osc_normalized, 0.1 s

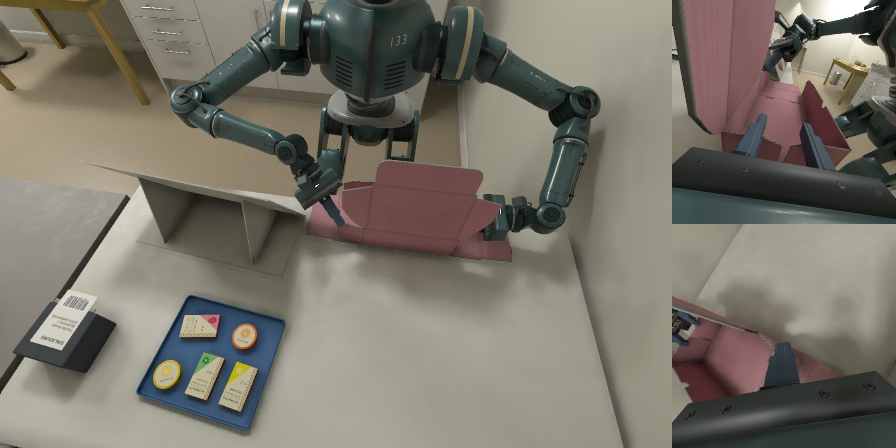R 452 -28 77, 46 62 -64, 60 -75 -29, 0. L 393 251 76, -3 -98 -20, -100 3 -1, 47. Base. Camera 891 45 738, -54 -10 -83, -16 99 -1

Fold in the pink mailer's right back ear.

[-0.018, -0.003, -0.002, 0.002, -0.018, 0.016, 0.91, 0.000, 0.000, 0.000, 0.000, 0.000, 0.000, 0.13, 0.000, 0.000, 0.000]
